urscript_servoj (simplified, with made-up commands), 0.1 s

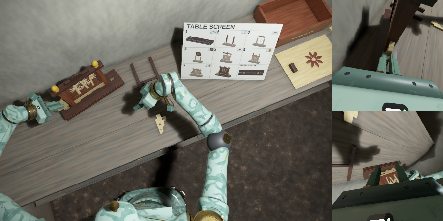R joints 77 22 -52 77 -121 105 140, 565 -44 179, -7 62 -78, -80 43 42, 40. L joints 97 57 -106 71 -51 55 -88, 620 320 104, 36 -65 -67, -87 -49 1, 9. Torso joints 288. Base. Camera 243 -131 1212, 26 -2 -96, -10 -99 0
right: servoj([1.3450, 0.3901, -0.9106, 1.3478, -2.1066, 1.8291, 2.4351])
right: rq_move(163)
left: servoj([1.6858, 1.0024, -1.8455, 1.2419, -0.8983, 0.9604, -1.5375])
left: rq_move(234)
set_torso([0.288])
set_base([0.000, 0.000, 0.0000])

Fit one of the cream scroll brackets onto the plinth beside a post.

right: servoj([1.3445, 0.3907, -0.9102, 1.3488, -2.1064, 1.8290, 2.4354])
left: servoj([1.6756, 0.9941, -1.8420, 1.2393, -0.8945, 0.9467, -1.5361])
left: rq_move(255)
set_base([0.000, 0.000, 0.0002])
